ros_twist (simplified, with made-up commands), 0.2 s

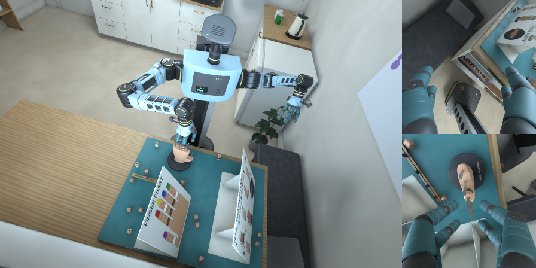R 443 -105 223, 8 15 -99, -83 56 2, 32, tips 19 -24 131, 19 24 131, -19 23 131, -19 -24 131. L 245 468 250, 50 -13 -85, 43 -82 38, 112, tips 19 66 131, 19 -66 131, -19 -66 131, -19 66 131. Base. Camera 1022 -163 1051, -60 12 -79, 0 99 15

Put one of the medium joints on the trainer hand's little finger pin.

right_twist: {linear: {x: -0.084, y: -0.168, z: 0.037}, angular: {x: 0.10, y: -0.08, z: 0.57}}
right_gripper: {position: 0.032}
right_thumb: {thumb_x: 0.000, thumb_y: 0.000, thumb_z: 0.000}
right_index: {index_x: 0.000, index_y: 0.000, index_z: 0.000}
right_middle: {middle_x: 0.000, middle_y: 0.000, middle_z: 0.000}
right_ring: {ring_x: 0.000, ring_y: 0.000, ring_z: 0.000}
left_twist: {linear: {x: 0.000, y: 0.000, z: 0.000}, angular: {x: 0.00, y: 0.00, z: 0.00}}
left_gripper: {position: 0.112}
left_thumb: {thumb_x: 0.000, thumb_y: 0.000, thumb_z: 0.000}
left_index: {index_x: 0.000, index_y: 0.000, index_z: 0.000}
left_middle: {middle_x: 0.000, middle_y: 0.000, middle_z: 0.000}
left_ring: {ring_x: 0.000, ring_y: 0.000, ring_z: 0.000}
cmd_vel: {linear: {x: 0.000, y: 0.000}, angular: {z: 0.00}}
